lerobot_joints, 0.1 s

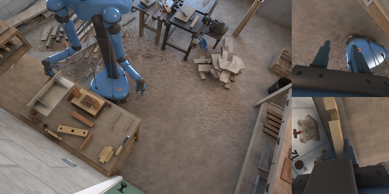R joints 37 -6 103 3 -83 -14, 386 -433 850, 23 -10 -97, -40 -92 0, 18. L joints 50 3 98 0 -101 144, 320 501 866, 1 0 -100, 24 -97 0, 45. Torso joints 762. Base. Camera 1036 647 2443, -39 -4 -92, -23 97 5
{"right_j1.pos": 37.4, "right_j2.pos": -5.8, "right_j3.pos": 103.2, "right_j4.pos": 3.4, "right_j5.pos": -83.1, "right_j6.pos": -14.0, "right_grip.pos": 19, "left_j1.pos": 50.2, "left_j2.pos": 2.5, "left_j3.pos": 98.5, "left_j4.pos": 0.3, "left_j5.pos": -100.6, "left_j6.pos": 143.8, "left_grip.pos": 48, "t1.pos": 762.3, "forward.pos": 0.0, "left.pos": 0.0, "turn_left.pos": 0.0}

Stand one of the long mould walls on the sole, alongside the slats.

{"right_j1.pos": 37.4, "right_j2.pos": -5.7, "right_j3.pos": 105.9, "right_j4.pos": 3.3, "right_j5.pos": -85.9, "right_j6.pos": -13.8, "right_grip.pos": 0, "left_j1.pos": 50.2, "left_j2.pos": 2.5, "left_j3.pos": 98.4, "left_j4.pos": 0.3, "left_j5.pos": -100.6, "left_j6.pos": 143.7, "left_grip.pos": 48, "t1.pos": 762.4, "forward.pos": -0.1, "left.pos": 0.0, "turn_left.pos": 0.0}
